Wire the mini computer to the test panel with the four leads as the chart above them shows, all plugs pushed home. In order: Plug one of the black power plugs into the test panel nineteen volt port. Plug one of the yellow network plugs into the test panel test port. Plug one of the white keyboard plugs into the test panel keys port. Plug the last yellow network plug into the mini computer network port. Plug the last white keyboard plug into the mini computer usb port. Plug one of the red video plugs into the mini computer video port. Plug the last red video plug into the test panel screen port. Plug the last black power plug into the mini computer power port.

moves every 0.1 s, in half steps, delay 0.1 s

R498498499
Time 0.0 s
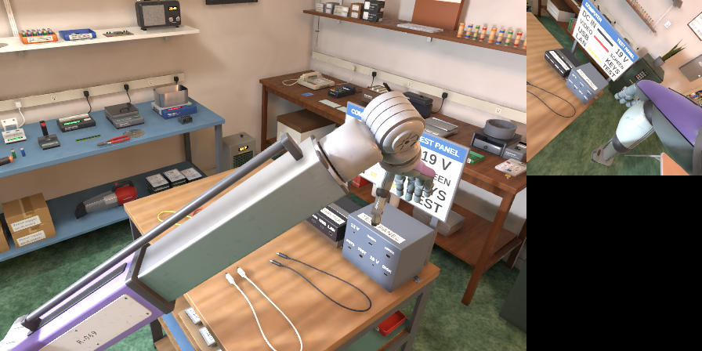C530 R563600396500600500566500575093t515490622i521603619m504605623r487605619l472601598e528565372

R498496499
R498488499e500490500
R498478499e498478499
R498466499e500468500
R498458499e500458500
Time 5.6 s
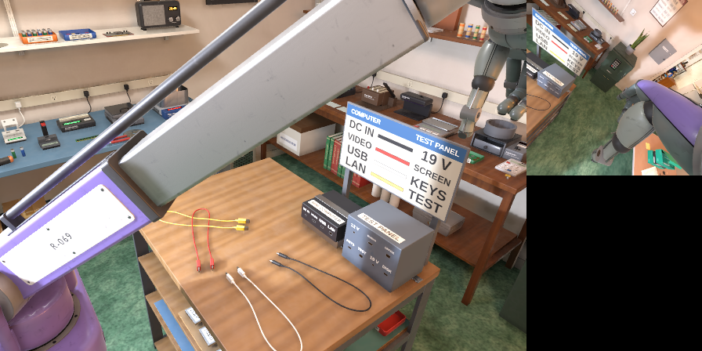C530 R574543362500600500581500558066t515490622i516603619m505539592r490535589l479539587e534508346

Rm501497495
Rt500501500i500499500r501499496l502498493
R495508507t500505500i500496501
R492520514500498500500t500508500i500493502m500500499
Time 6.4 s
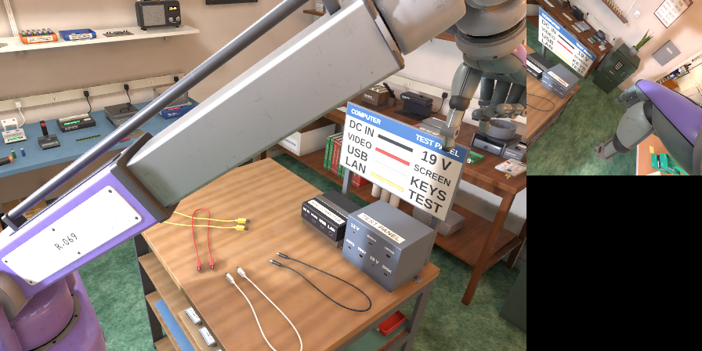C530 R570552368500600501579500561047t515502622i516592622m506537587r492532578l481532571e531515350

R463602573501492503500t500510487i501489484
R463604573503492503500t501510490i502490488
R462604575504492502500t501509493i501490493
R463606573502490501500t501510495i501490498
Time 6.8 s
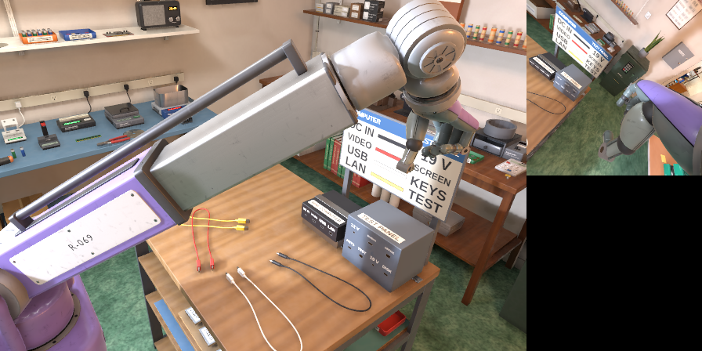C530 R563576384498600502576500565024t516517607i517577606m506537587r492532578l482532571e524539364

R463604573501490503500t501510497i500495500
R463602573503492503500t501504499i501495500
R463602573504492502500t501504500i501496500
R464604572502492501500
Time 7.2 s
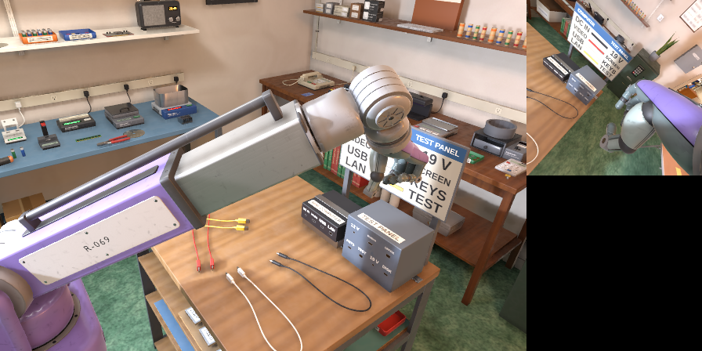C530 R555597399496600503572501570013t517525604i518569605m506537587r492532578l482532571e517558375

R464604572502490501500
R463604573501490503500
R463604573503492503500t500500499i500497499m500499499r500499498l501500499
R463604573504492502500t500498500i500499500m500500501r499500500l501500500
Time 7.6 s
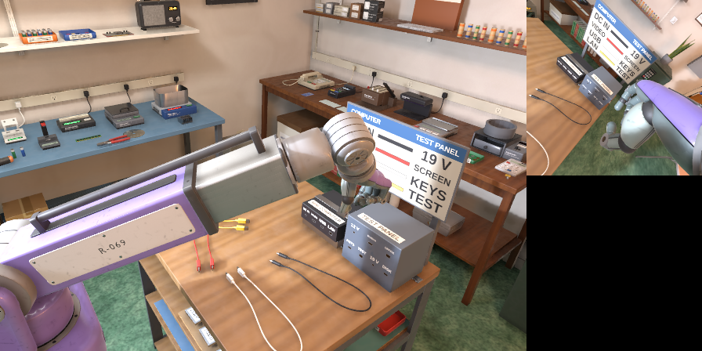C530 R549615412495600503568501574010t518527604i518568605m506537587r492532578l482532571e513572383

R464604572504492502500t500501500m500500501
R463604573502492501500t500501499i500498499m500501500r499500500
R463604573502492501500t500502500i500501500
R464602572502492501500
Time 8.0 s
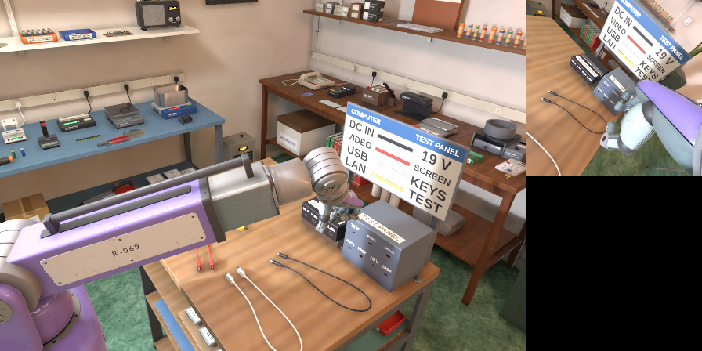C530 R541639429493600504563501578008t518528604i518566605m506537586r491531578l482532570e506594397

R464604572504492502500
R464604572504492502500m500500501
R464604572504490502500
R464602572502490501500
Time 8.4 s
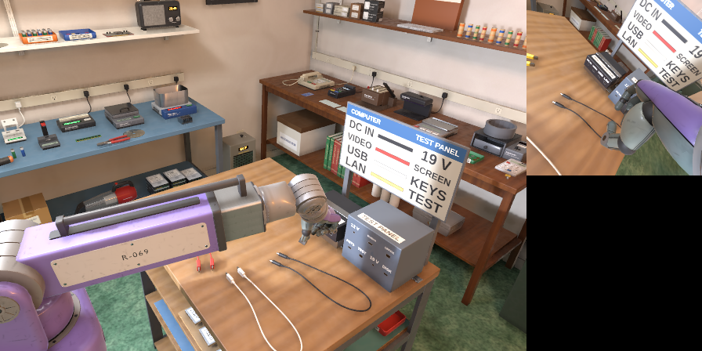C530 R534660443492600505558501581009t518528604i518567605m506537587r491531578l482532570e501612407

R466604572502492501500
R466604572502492501500
R467602569504492502500
R470598561504494502500
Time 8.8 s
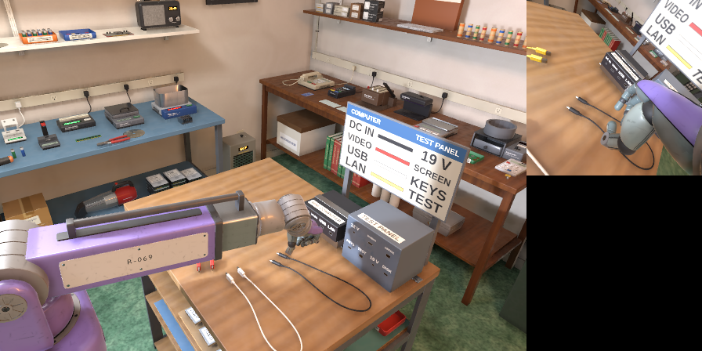C530 R527681458490599505553501585009t517528604i518567605m506537587r491531578l482532570e497629418

R476586546502496501500
R482572534502496501500
R490552518
R498532506
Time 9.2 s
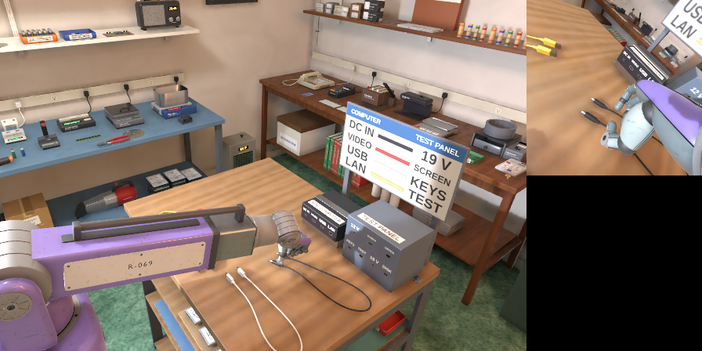C530 R523695465489599506551500586009t518528604i518567605m506537587r491531578l482532570e496640424

R500514500
hold
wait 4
R500496496
hold
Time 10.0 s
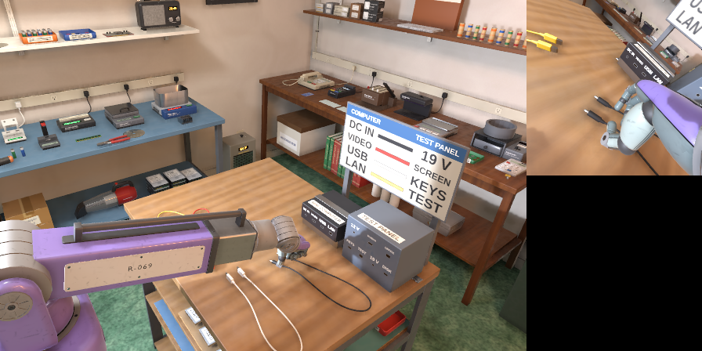C530 R523699466489599506551500586009t518528604i518567605m506537587r491531578l482532570e496644424

hold
hold
R492506503
R482514506500502500500
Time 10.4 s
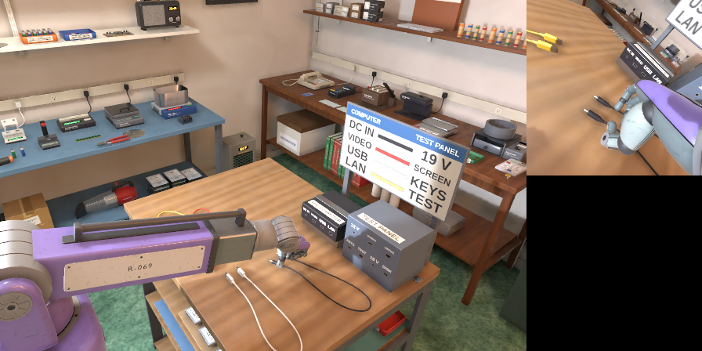C530 R523698465489599506551500586009t518528604i518567605m506537587r491531578l482532570e496643424

R476524510500504500500
R476528510500504500500
R484530506
R491528501
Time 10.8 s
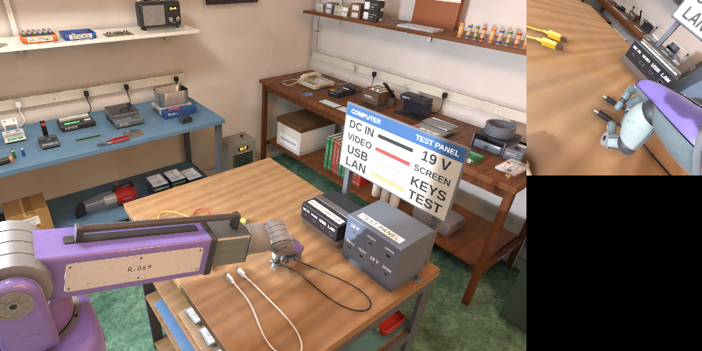C530 R518704467490599506553500585009t518528604i518567605m506537587r491531578l482532570e491648426

R498520499
R501512498
hold
R499500497
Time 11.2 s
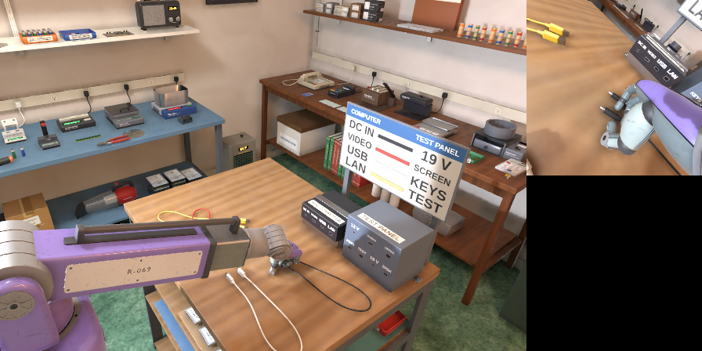C530 R518707467490599507553500585009t518528604i518567605m506537587r491531578l482532570e491651426

Ri499500500
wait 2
R501500498t500504500i500497500
Rt500505500i501496500
Ri501496500
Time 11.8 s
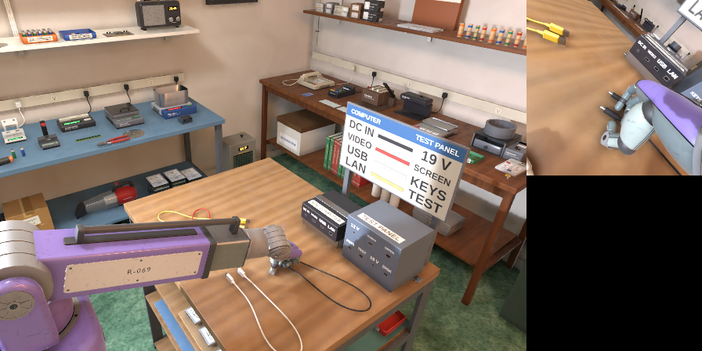C530 R518707467490599507553500585005t518531604i518565605m506537587r491531578l482532570e491651426

Ri501496500
Ri500495499
Rt500501500i500495499
R500502500t500502500i500495499
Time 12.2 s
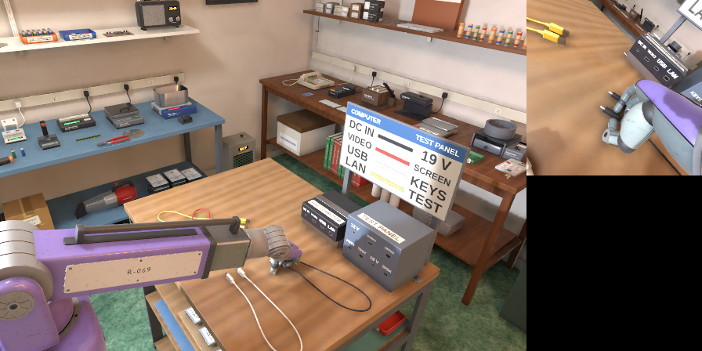C530 R518707467490599506553500585000t518533604i519560604m506537587r491531578l482532570e491651426

Rt500503500i501495499
R500500500t500504500i500498499
Rt501503499i501497498m500499499
Rt501511494i502490493m500498496r501499496l501500497
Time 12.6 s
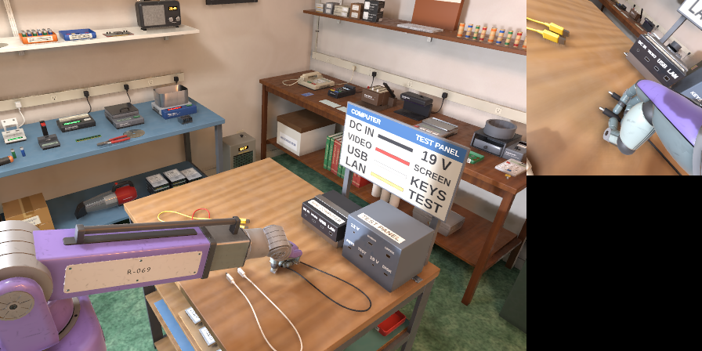C530 R518707467490599506553500585000t517535604i519557604m506537587r491531578l482532570e491651426

Rt502518488i504483487l502499496
Rt502519487i503482486m500498496r501499496
R499500497t503520487i503482487m500498496r500499496l502500496
Rt503521486m500498496r500499496l501499496
